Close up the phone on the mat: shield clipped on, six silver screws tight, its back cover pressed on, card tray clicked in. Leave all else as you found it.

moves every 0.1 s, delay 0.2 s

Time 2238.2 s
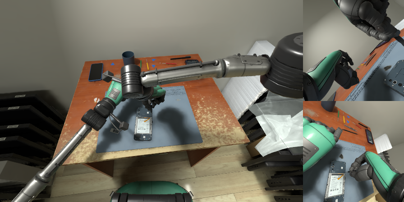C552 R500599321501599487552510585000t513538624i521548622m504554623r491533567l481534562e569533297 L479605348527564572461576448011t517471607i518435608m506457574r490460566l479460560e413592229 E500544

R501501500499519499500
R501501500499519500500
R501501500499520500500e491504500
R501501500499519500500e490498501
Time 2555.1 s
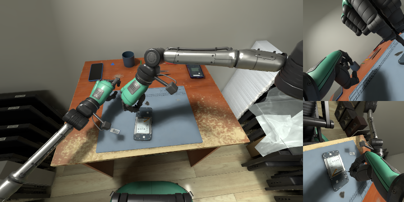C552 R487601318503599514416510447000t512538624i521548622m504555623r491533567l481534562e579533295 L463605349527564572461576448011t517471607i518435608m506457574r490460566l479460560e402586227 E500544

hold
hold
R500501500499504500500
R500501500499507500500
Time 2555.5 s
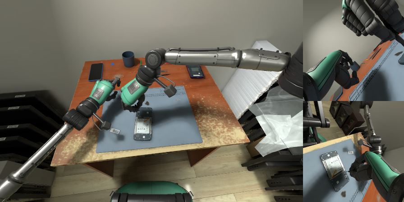C552 R487601318504599514413510451000t512538624i521548622m504555623r491533567l481534562e579532295 L463605348527564572461576448011t517471607i518435608m506457574r490460566l479460560e402586227 E500544

R499501500500510499500
R499501500500512499500e502491500
R499501500500512500500
R500500500500509500500
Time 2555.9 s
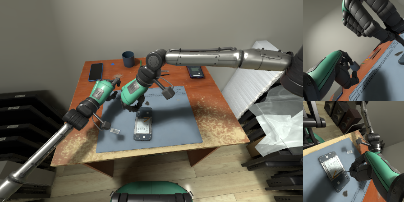C552 R487601318506599513407510464000t512538624i521548622m504555623r491533567l481534562e580530295 L463605348527564572461576448011t517471607i518435608m506457574r490460566l479460560e402586227 E500544

R500500500500505500500
hold
hold
hold
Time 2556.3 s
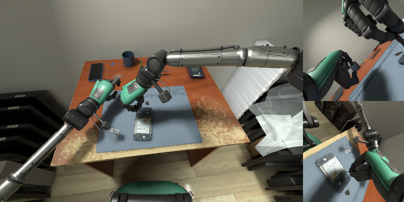C552 R486600318507599512405510470000t512538624i521548622m504555623r491533567l481534562e581529294 L463605348527564572461576448011t517471607i518435608m506457574r490460566l479460560e402585227 E500544

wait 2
R501501500500496500500
R501501500500492500500
R501500500500489500500
R501500500500489500500
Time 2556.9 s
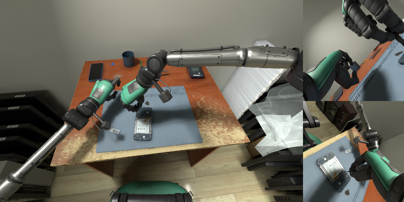C552 R487601318506599513407510465000t512538624i521548622m504555623r491533567l481534562e580530294 L463605348527564572461576448011t517471607i518435608m506457574r490460566l479460560e402585227 E500544

R500499500500492500500
R500498500500494500500
R501497500500489500500
R502497501500480500500
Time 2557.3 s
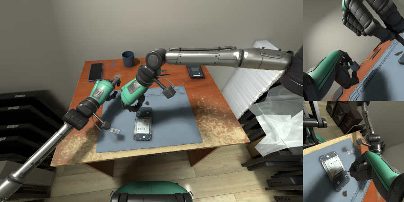C552 R487600318505599513412510454000t512538624i521548622m504555623r491533567l481534562e579531295 L463605348527564572461576448011t517471607i518435608m506457574r490460566l479460560e402585227 E500544

R502498501500470500500e484506504
R502500501501462501500
R502500502501457501500
R502500502501457500500e469503505
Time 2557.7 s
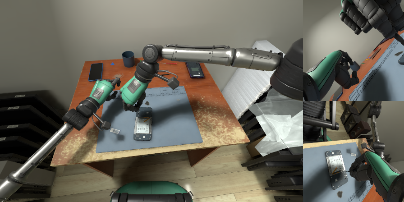C552 R488600319499599515435510425000t512538624i521548622m504555623r491533567l481534562e574534296 L463605348527564572461576448011t517471607i518435608m506457574r490460566l479460560e402585227 E500544

R501499502501463500500
R501499502501471500500
hold
R500501501500497500500
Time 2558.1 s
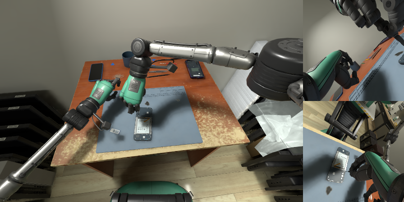C552 R488600319491599513480511403000t512538624i521548622m504555623r491533567l481534562e563535298 L463605348527564572461576448011t517471607i518435608m506457574r490460566l479460560e402586227 E500544

R500501500500505500500
R500501499500507500500
hold
hold
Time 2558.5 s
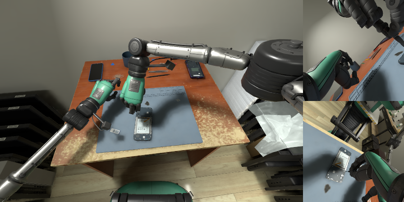C552 R488600320491599513478511403000t512538624i521548622m504555623r491533567l481534562e564536298 L463605348527564572461576448011t517471607i518435608m506457574r490460566l479460560e402586227 E500544

hold
R500500499500502500500
R500501499500504500500
hold
hold
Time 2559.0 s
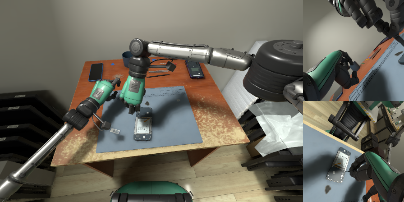C552 R488600319491599513476511403000t512538624i521548622m504555623r491533567l481534562e564536297 L463605349527564572461576448011t517471607i518435608m506457574r490460566l479460560e402586227 E500544

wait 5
R500499500
R500499500500501500500e500496501
R500499500500502500500
R500500500500504500500
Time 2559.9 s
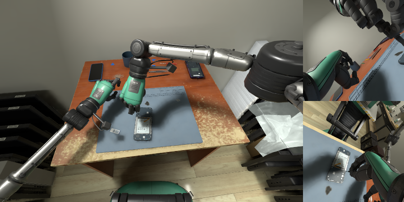C552 R488600319492599513474511404000t512538624i521548622m504555623r491533567l481534562e565536298 L463605348527564572461576448011t517471607i518435608m506457574r490460566l479460560e402586227 E500544

R500499499500504500500
R500500499500503500500
hold
hold
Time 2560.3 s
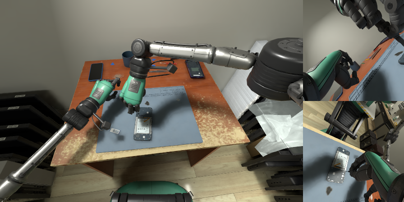C552 R488600319492599514470511405000t512538624i521548622m504555623r491533567l481534562e566535297 L463605348527564572461576448011t517471607i518435608m506457574r490460566l479460560e402585227 E500544

hold
R500499500500502500500
R500499500500504500500
hold
hold
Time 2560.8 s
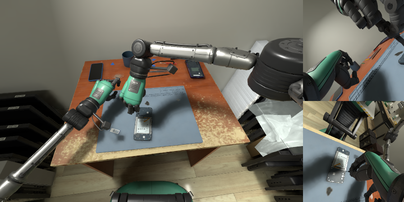C552 R488600319493599514468511406000t512538624i521548622m504555623r491533567l481534562e566535297 L463605348527564572461576448011t517471607i518435608m506457574r490460566l479460560e402585227 E500544

R500500500500502500500
R500500499500504500500
hold
hold
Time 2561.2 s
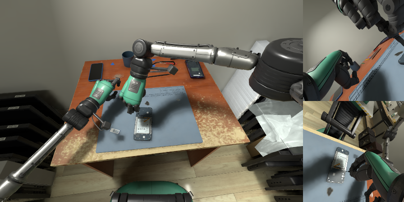C552 R488600319493599514465511407000t512538624i521548622m504555623r491533567l481534562e567535297 L463605348527564572461576448011t517471607i518435608m506457574r490460566l479460560e402585227 E500544

hold
R500500500
R500501500
hold
hold
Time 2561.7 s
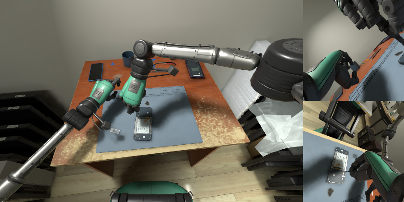C552 R488600319493599514463511408000t512538624i521548622m504555623r491533567l481534562e567535297 L463605348527564572461576448011t517471607i518435608m506457574r490460566l479460560e402585227 E500544

hold
hold
R500499500
hold
R500499500500501500500
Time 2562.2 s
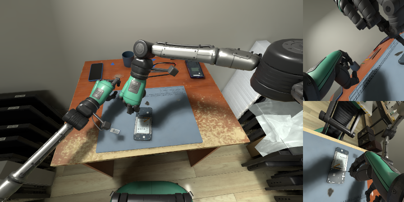C552 R488600319493599514463511408000t512538624i521548622m504555623r491533567l481534562e567535297 L463605348527564572461576448011t517471607i518435608m506457574r490460566l479460560e402585227 E500544

R500499500500502500500
R500499500500504500500
R500500500500504500500
hold
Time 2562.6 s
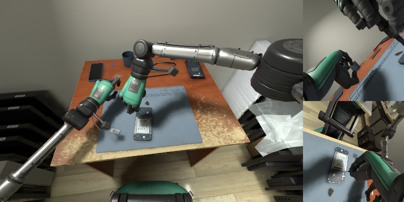C552 R488600319494599514460511409000t512538624i521548622m504555623r491533567l481534562e568535297 L463605348527564572461576448011t517471607i518435608m506457574r490460566l479460560e402585227 E500544

hold
hold
R500499499500502500500
R499499499500504500500
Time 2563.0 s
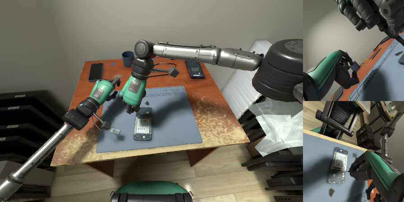C552 R488600319494599514458511410000t512538624i521548622m504555623r491533567l481534562e568535297 L463605348527564572461576448011t517471607i518435608m506457574r490460566l479460560e402585227 E500544

hold
R500500500
hold
hold
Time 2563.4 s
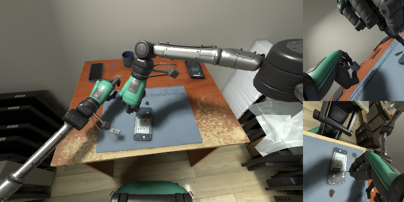C552 R488600319495599515455511411000t512538624i521548622m504555623r491533567l481534562e569535297 L463605348527564572461576448011t517471607i518435608m506457574r490460566l479460560e402585227 E500544

hold
R500500500
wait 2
R500500500
hold
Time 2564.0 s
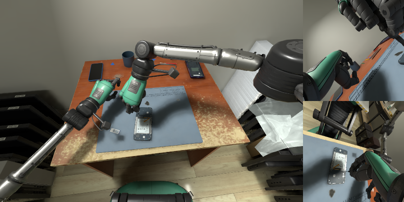C552 R488600319495599515455511411000t512538624i521548622m504555623r491533567l481534562e569535297 L463605348527564572461576448011t517471607i518435608m506457574r490460566l479460560e402585227 E500544

R500501500
R501501500
hold
R501501500500501500500
